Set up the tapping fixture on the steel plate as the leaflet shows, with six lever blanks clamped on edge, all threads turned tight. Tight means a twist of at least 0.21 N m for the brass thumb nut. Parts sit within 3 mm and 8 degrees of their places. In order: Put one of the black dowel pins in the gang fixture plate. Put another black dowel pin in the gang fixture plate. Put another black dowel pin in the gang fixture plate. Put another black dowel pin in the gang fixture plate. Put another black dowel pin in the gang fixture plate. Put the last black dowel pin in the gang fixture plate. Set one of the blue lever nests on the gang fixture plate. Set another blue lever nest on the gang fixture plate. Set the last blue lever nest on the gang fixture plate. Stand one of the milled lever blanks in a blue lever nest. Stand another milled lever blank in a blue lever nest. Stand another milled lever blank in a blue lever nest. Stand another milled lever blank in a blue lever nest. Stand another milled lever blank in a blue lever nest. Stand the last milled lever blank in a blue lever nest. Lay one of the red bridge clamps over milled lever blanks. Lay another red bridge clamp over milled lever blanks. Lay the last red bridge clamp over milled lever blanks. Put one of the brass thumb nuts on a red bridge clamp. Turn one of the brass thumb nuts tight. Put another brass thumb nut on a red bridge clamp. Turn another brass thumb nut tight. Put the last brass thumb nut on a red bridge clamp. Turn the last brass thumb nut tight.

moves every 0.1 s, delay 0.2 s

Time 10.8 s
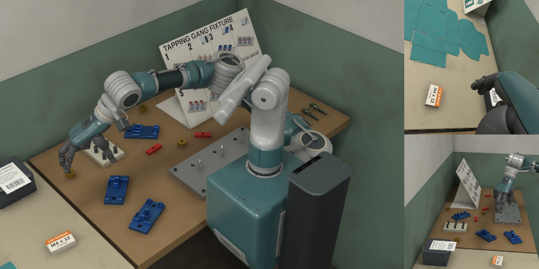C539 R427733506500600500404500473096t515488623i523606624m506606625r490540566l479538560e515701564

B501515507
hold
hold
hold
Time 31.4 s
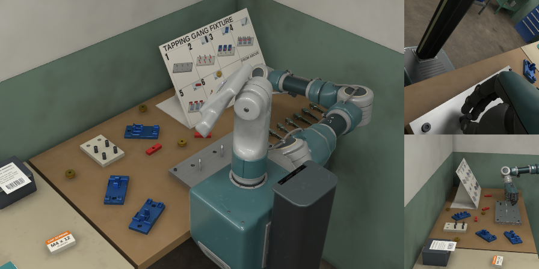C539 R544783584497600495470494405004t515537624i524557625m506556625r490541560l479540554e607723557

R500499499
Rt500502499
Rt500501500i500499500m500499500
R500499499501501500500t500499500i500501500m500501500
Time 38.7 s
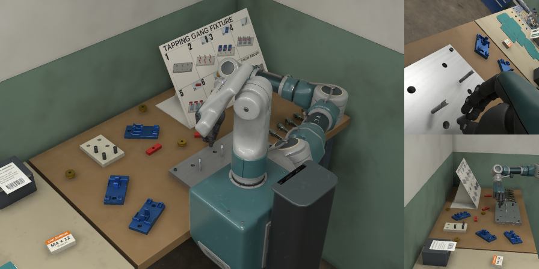C539 R511775584494600495445492417004t516537624i523557625m506556625r490542559l479540553e592728566

R500500499
hold
hold
hold
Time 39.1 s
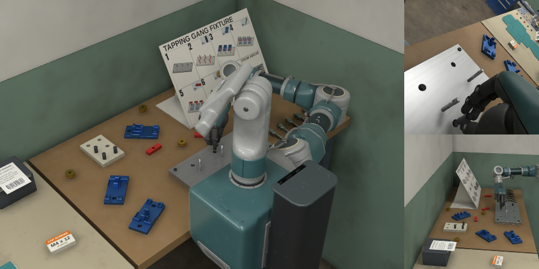C539 R512777584495600495447493416004t516537624i523557625m506556625r490542559l479540553e593728565

R499500499499500497500
R498501499499500495500
R498503499
R499505499500500498500
R500506499
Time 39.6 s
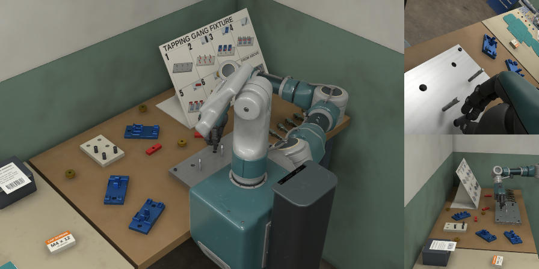C539 R512777584499600494446494416004t516537624i523557625m506556625r490542559l479540553e591729566

R500506499
R500508499
R500510498
R500508498
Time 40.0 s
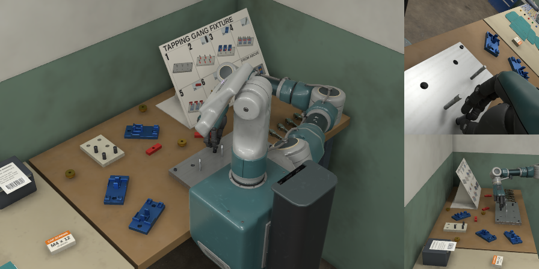C539 R512779584500600494446495416004t516537624i523557625m506556625r490542559l479540553e590730566

hold
hold
hold
Rt500502500i500499500m500499500
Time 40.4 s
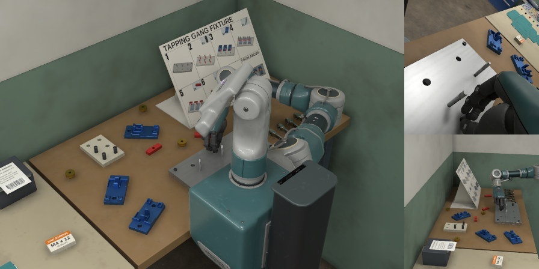C539 R512783584500600494446495416004t516537624i523557625m506556625r490542559l479540553e590731566

R500499499t500501500i500499500m500499500
Rt500499500i500501500m500501500
Rt500498500i500502500m500502500
R500498499t500498500i500503500m500503500
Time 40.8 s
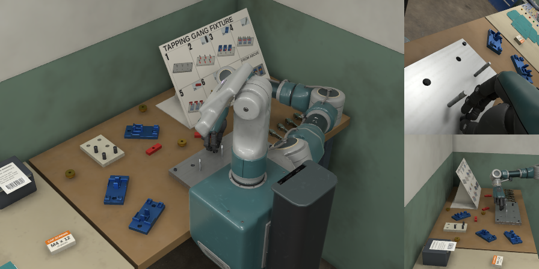C539 R512783584500600494446495416005t515536625i524557625m506556625r490542559l479540553e590731566

R500495499t500497500i500503500m500503500
R500487498t500493500i500507500m500507500r500500502l500500502
R498477498r500498503l500499504
R486471499500503501500i500504500m500505500r500497504
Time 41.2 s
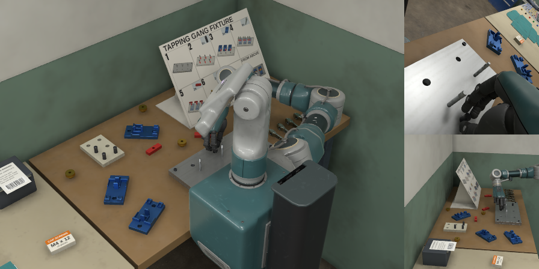C539 R512782584500600494446495416011t515534625i524560625m506559625r490542559l479540553e590730566

R471473499500507501500r500498503l500500503e484495508
R454483499500511500500r500500502l500500502
R444494500500513500500r500500502
R439501500500514501500r500500502l501500501
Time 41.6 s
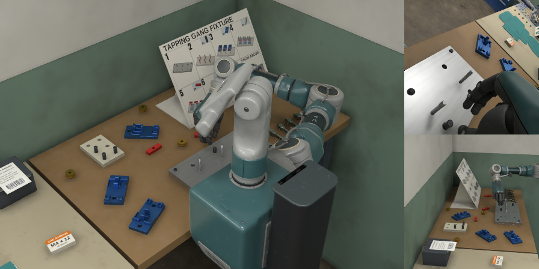C539 R507772584499600494443494418022t515528625i524566625m506566625r490539563l478540557e587729568

R439502500501514501500r500500502l501500501
R439501499501514501500r500501501
R439501499501515502500r500501501l500499501e460503506
R439502500501515502500e459501504
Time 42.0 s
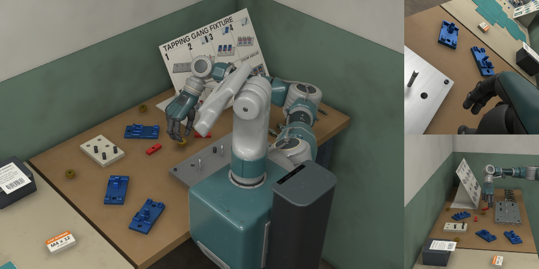C539 R483771584498600494428495430023t515528625i524566625m506566625r490539565l479540559e572731572

R439502500501515501500e456501502
R439503500501515501500e454501500
R439502500501515502500e453499498
R439502500501514502500
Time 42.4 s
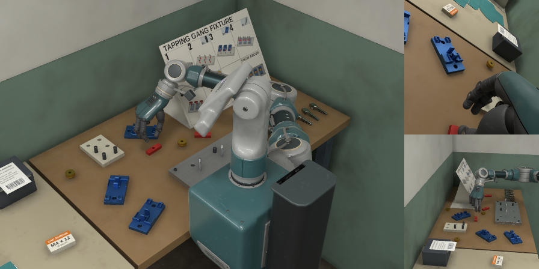C539 R458772585497600495416495446023t515528625i524566625m506566625r490540566l478539560e554732574

R439501500501514501500
R443503499501514501500
R449504499501513501500
R465508500501509501500
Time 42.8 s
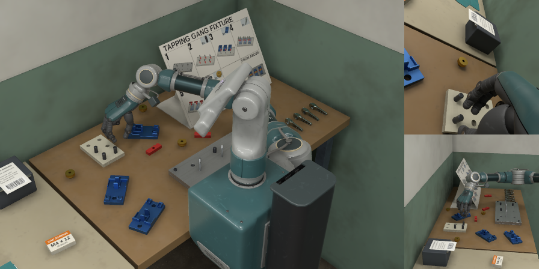C539 R433773585495600496407494464023t515528625i524566625m506566625r490540566l478539560e534731572

R479510500501505501500
R492509500
R498504499501501500500
hold
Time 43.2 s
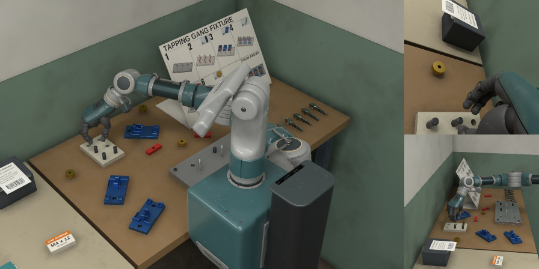C539 R417776585494600498403494477023t515528625i524566625m506566625r490540566l478539560e521731568

hold
R500506499
R501513499t500504500i500497500m500497500
R501516499t500506500i500495500m500495500
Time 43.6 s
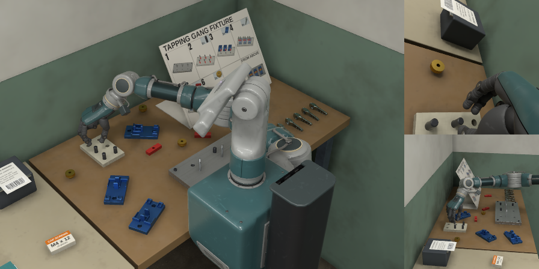C539 R417777585494600498403494477023t515528625i524566625m506566625r490540566l478539560e520731567

R500513499t500506500i500495500m500495500
R500508498t500506500i500495500m500495500
R500503498t500503500m500497500
Rt500505498i500497499m500497499r500500499
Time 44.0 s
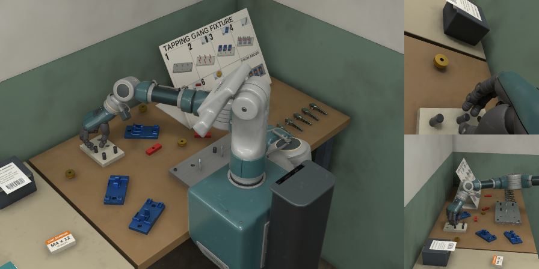C539 R417783585494600498403494477014t515533625i524561625m506562625r490540566l478539560e520734567

Rt500502500i500498500m500497500r500501500
Rt500504499m500498499
Rt500507498i499497499m500496498r500500498l501501498
Rt501511496i499495498m500495497r500500497
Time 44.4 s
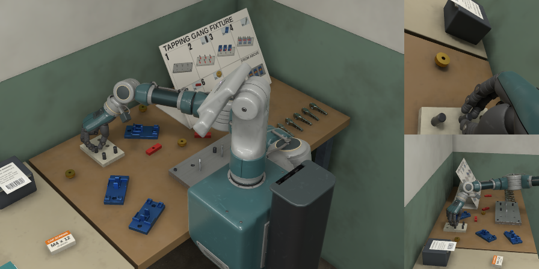C539 R417784585494600498403494477006t516537624i524558625m506558625r490540566l478539560e520735566

Rt500509497i499496498m500496498l501500497
R500497499t500509497m499495498r500500497l501500497
R500487499t500509497i499496499r500500497
R502474498t500510497l500500498e501485504
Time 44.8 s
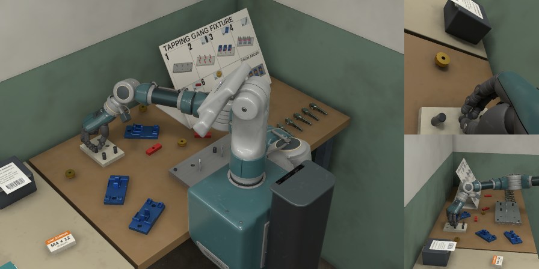C539 R417784585494600498403494477004t516538624i524557625m507558625r490541563l479539557e520735566

R509464496501497500500r500500497l500500498
R520462495500493500500l500500498
R536469494500488500500t500508497r500501497l500501498
R548479492500484500500t500507498l500501498
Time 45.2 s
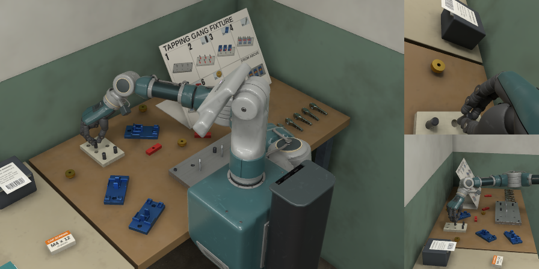C539 R418775585494600499403494476003t515539624i523557625m506558625r490540560l479539554e522730568

R557491490500481500500t500506498i500497499m500496499
R560496489500479500500r499501499l500501499e546504508
R562499489500479500500t500505498i500498499e546503506
R562500488500479499500e544503503
